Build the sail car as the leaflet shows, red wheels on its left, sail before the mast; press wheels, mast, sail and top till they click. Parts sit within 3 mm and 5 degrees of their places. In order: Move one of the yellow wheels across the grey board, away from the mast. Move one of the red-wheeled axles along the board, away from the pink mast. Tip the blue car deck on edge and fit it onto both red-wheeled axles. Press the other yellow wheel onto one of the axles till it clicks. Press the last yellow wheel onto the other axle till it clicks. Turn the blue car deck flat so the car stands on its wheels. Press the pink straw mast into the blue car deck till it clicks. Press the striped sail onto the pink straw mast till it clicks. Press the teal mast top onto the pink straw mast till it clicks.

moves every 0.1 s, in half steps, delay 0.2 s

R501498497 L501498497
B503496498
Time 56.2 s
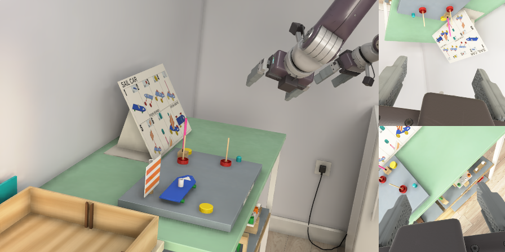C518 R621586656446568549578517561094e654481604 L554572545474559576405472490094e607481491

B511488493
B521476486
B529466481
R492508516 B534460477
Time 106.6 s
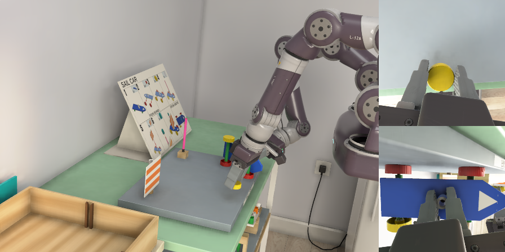C518 R559651632419538454555521420015e592562669 L545649579474595516554501584037e585531554

L530460572501536497500
L530462572501536497500
L529466570502538499500
L528472566502536499500
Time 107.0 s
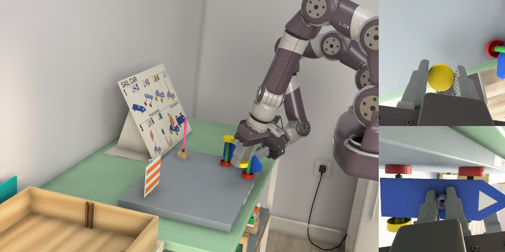C518 R559651632419538454555521420015e592562669 L551638596480595523577500564037e583518566

L529476564502532499500
L529482564502532499500
L529486564500534500500
L523498551499528498500
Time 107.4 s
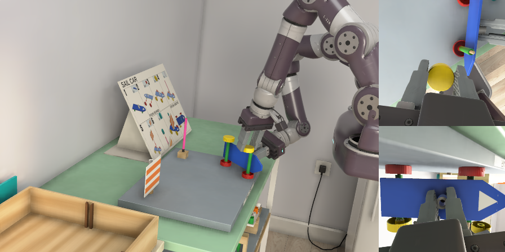C518 R559651632419538454555521420015e592562669 L556633609486595527589500545037e583514573

L516510534499520498500
L508510518500512500500
L503504507
hold
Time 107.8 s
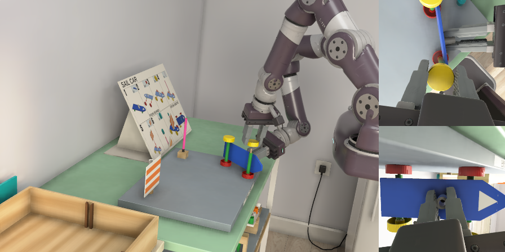C518 R559651632419538454556521420015e592562669 L562634620493596529597500525037e585516579

L501498497
hold
L501504497
L499510498500498500500
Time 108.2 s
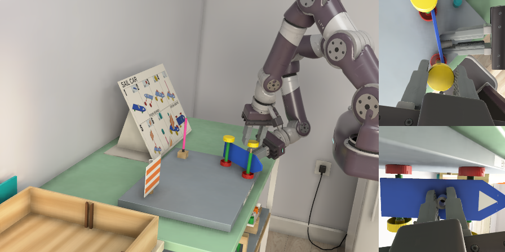C518 R559651632419538454556521420015e592562669 L562634621493595529597500524037e585516579

L499512498
L501512497
L501508497
hold
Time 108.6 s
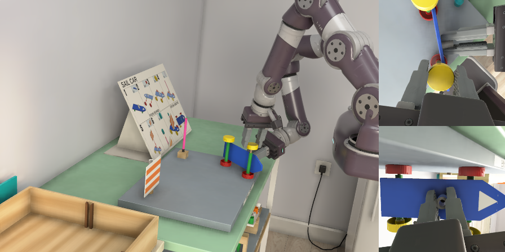C518 R559651632419538454556521420015e592562669 L561636621493596529597500525037e584518580

hold
L501506497
L501514497
L501516497
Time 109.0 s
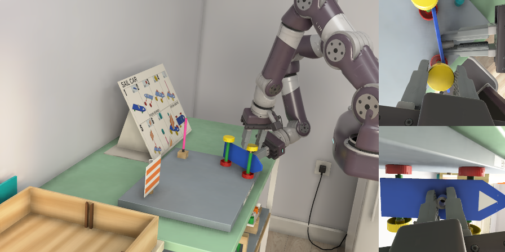C518 R559651632419538454556521420015e592562669 L561637621493595529597500525037e584519581

L501516497
L501522497
L501526497
hold
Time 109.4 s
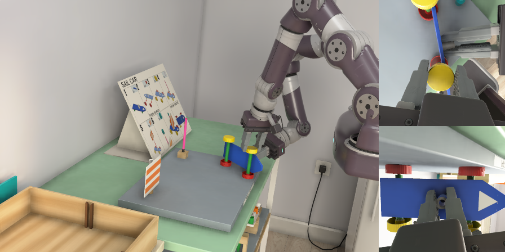C518 R559651632419538455555521419015e592562669 L561639621492595530597500525038e582521582

hold
L501508497
L501498497
L502488499499500498500
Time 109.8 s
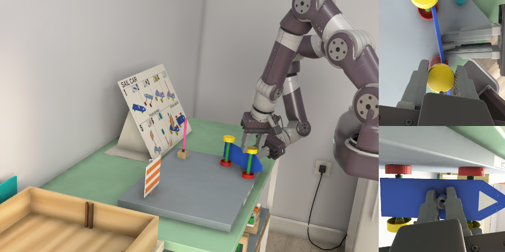C518 R559651632419538454555521420015e592563669 L561640621492595529597500525037e582521582

L503480497
L503482497
hold
hold
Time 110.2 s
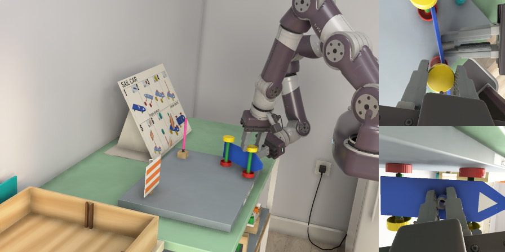C518 R559650632419537454556521420015e592562669 L561639621493596529597500525037e583520582

hold
L501494497
L501498497502500499521
hold
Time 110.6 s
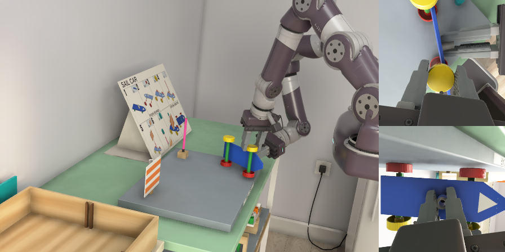C518 R559650632419537454556521420015e592562669 L561639621493596529597500525037e583520582

hold
hold
L500496496
L502476488
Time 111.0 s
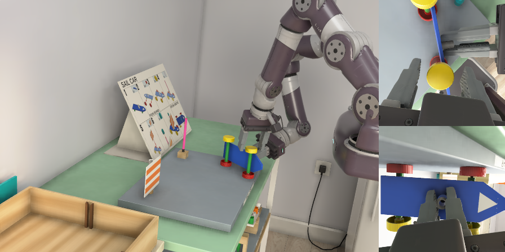C518 R559650632419537454555522420015e592562669 L561638621493595529597499525058e583520581

L500456480500496500478
L482460473503488501500
L459478469507480501500
L446490469509476501500
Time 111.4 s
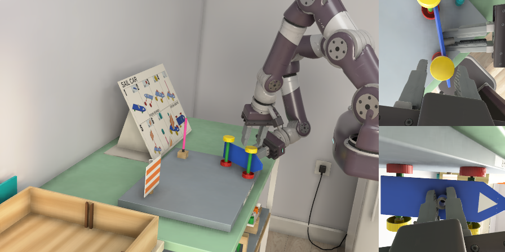C518 R559650632419537454555522420015e592563669 L561632619492595529596499527036e584516578

L444496469510476502500
L464496480505484502500
Re492502506
R502496499 L498498496501498502500
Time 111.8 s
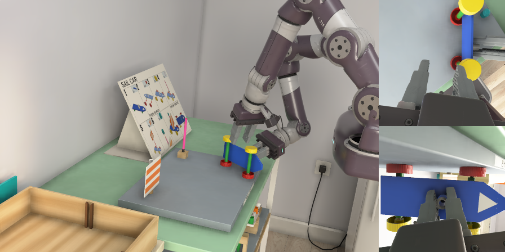C518 R559651632419537455555522420015e592562669 L549630613486593534590498543036e580514572

R502476499e493478505 L478498488503490503500
R501452497 L452498473505480507500
R497440493507496497500 L440496465506476508500e478506483
R495442489514492492500 L437494463504476509500e476504484
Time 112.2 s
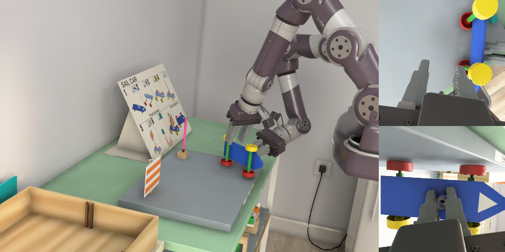C518 R559647632420538454556521420015e591561670 L545630611483592534587498548036e579514571

R492460486521490487500 L435494464503476512500e479506485
R489482485528486484500 L435496464503476512500e481508486
R489492485530486483500 L435494464500476511500e481508486
R489494485532486482500 L434494462498476512500e482510488
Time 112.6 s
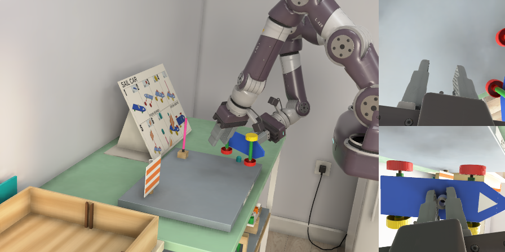C518 R557637630427552456563527428015e591539661 L530630603469589532576503565036e573516566

R489496485532486482500 L436494462499476507500e482510488
R491498484531486481500 L436494462499478503500e479510485
R490500487531486481500 L439494463497478497500e476512484
R490500487531486481500 L441496462497478493500e474516485
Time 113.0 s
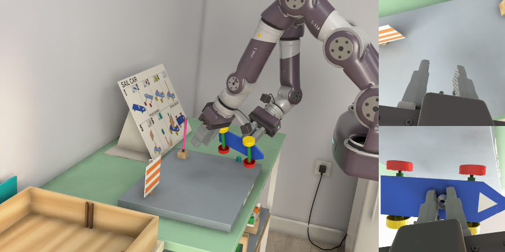C518 R554637626440571463575533442015e591527647 L516629595460588525564507577036e569518563

R491500489532486482500 L441498462498478490500e472520484
R491498489530486483500 L440498460497480488500e470520480
R491500489530486483500 L440496460497480488500
R491500489532486482500 L443496461498480490500
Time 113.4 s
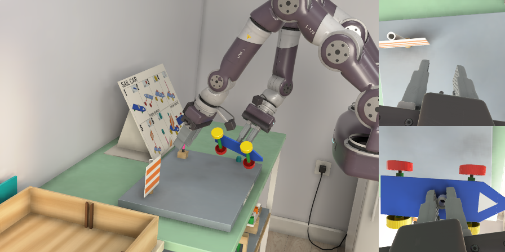C518 R552638624455586476585533458015e592520635 L503629588464592517551504586036e563522560

R491500489532488482500 L444496465501480491500
R494502490529488481500 L447498466501482491500
R494502492522490486500 L461498473500486494500
R494502496516492491500 L476498484499492498500
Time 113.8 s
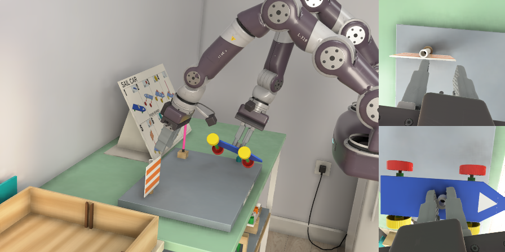C518 R550638622467594490592529472015e592518627 L492629581469594513539501592036e558526557

R496500500513494495500 L485496491500494500500
R499500498510496494500 L488496492499494498500
R500500496510496494500 L485496491499494498500
R498504494515492489500 L488498492
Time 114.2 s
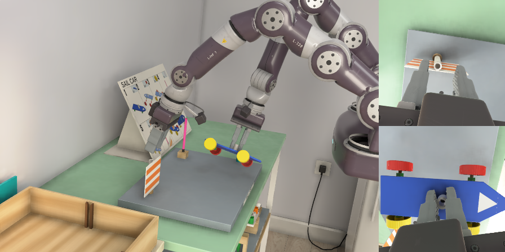C518 R548639621474597501595526481015e591519621 L486629578471595511533500594036e555530555

R492508492522488484500
R490510491528488484500
R490514491530486483500
R490516491532486482500
